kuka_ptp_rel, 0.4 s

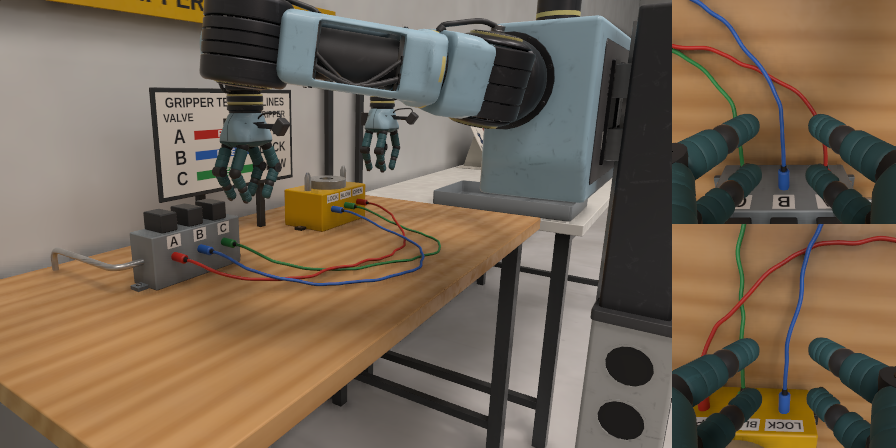R joints 109 51 -107 102 101 -86 -44, 479 -220 182, 0 0 -100, -6 100 0, 30, tips 19 -23 131, 19 23 131, -19 23 131, -19 -23 131. L joints 103 53 -98 103 98 -91 -42, 477 228 183, 0 0 -100, 1 100 0, 29, tips 19 23 131, 19 -23 131, -19 -23 131, -19 23 131. Torso joints 723. Base. Camera -142 835 342, 56 -79 -25, -81 -58 0

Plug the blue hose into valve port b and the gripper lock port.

END
